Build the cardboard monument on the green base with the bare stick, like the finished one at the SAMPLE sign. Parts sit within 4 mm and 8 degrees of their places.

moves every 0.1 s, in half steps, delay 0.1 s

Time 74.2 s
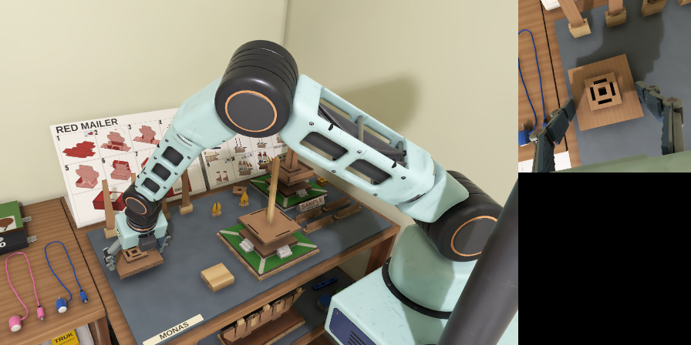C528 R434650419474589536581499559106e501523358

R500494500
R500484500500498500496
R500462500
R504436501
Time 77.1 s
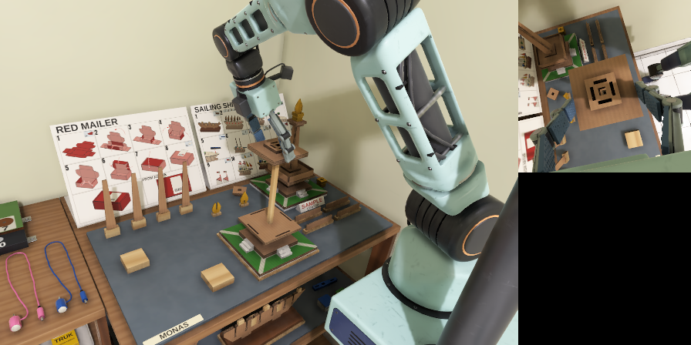C528 R514581447536589527560501420106e526495352

R502512500
R502518501
R500520502
R500522500
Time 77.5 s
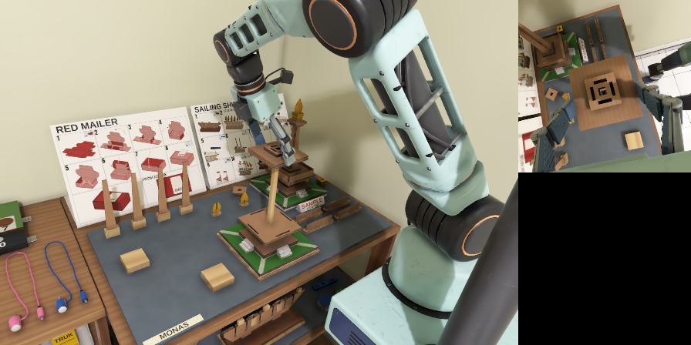C528 R514585448536589527560500420106e525496352

R500526498
R502538500
R502554500500502498500
R502578500e460534506
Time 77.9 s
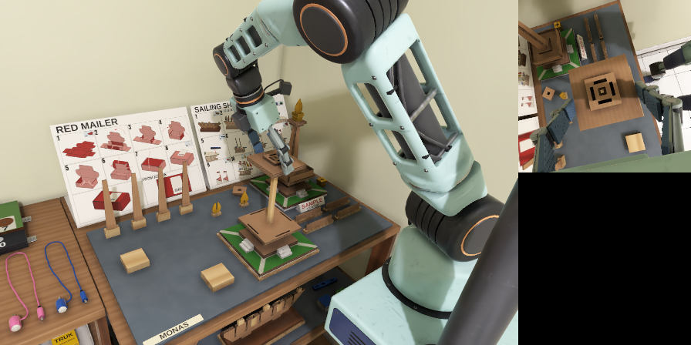C528 R514593447536589527560501420106e522499353

R502598500e455542509
R502598500
R502586500
R502584500
